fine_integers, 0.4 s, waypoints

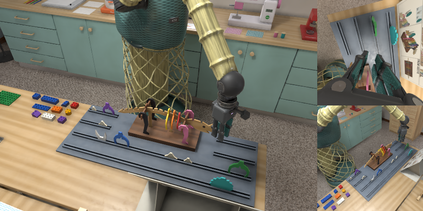R 894 -176 195, 1 1 -100, 28 -96 0, 22. Base. Camera 1408 -691 935, -68 33 -66, 45 89 -1
89377,-17560,19501,-31061,-4407,-102,2201,0,0,0

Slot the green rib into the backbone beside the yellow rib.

98254,-14001,15960,-29467,-10838,-236,2202,-1,3,0
